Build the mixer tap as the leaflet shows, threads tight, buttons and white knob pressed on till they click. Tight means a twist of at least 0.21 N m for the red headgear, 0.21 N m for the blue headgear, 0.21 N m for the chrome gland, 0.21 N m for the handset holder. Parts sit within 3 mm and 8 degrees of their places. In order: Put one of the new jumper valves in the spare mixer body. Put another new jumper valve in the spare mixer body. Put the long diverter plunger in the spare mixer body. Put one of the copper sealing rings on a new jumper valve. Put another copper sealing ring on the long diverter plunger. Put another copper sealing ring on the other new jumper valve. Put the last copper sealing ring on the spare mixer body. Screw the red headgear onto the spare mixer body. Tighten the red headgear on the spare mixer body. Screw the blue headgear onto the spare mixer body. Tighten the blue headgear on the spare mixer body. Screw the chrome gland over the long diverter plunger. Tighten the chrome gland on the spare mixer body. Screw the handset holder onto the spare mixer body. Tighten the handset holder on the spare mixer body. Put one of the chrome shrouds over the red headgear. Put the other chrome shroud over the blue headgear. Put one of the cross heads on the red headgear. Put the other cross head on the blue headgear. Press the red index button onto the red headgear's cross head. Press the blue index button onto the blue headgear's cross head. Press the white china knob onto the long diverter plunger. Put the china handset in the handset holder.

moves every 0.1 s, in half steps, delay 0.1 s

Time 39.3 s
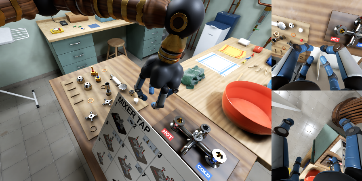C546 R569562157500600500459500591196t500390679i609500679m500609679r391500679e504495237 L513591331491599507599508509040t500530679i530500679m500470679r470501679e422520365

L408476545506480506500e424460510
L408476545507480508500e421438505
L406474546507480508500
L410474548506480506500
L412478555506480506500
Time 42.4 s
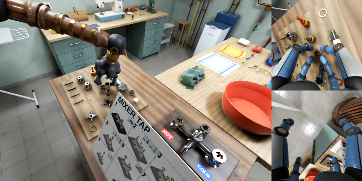C546 R569562157500600500459500591196t500390679i609500679m500609679r391500679e504497237 L453628394465591523555500583040t500530679i530500679m500470679r470501679e379529368

L499518498
L499512498
L499506498
L502502499
L505500501
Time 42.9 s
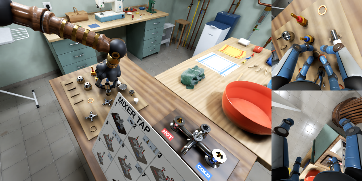C546 R569562157500600500459500591196t500390679i609500679m500609679r391500679e504497237 L453633394464591523554500584040t500530679i530500679m500470679r470501679e380531368

L509500504
L510498506r499500500
L510498506
L510498506
L510496506
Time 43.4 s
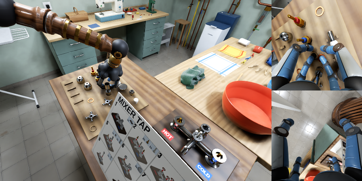C546 R569562157500600500459500591196t500390679i609500679m500609679r391500679e504497237 L455634396464591523555501584040t500530679i530500679m500470679r471500679e383532369

hold
hold
L499498498
hold
hold
L499482498494500490500
